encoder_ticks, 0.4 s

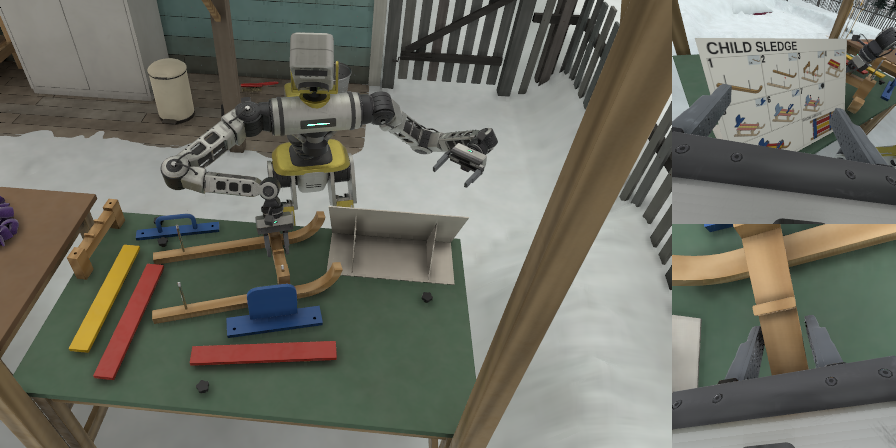R joints 71 56 -89 132 -134 79 77, 401 -177 92, 44 3 -90, 5 -100 0, 46. L joints -21 40 59 108 124 -90 121, 317 404 264, 59 -78 -19, -80 -60 -3, 110. Torso joints 334. Base. Camera 1550 -228 1318, -70 15 -69, 18 98 2
2854,2684,1030,3547,524,2944,2924,46,1811,2508,2715,3272,3459,1027,3429,110,334,0,0,2048

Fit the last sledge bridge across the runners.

2927,2764,1081,3604,641,2976,2882,61,1810,2506,2715,3273,3458,1027,3427,110,335,0,0,2048
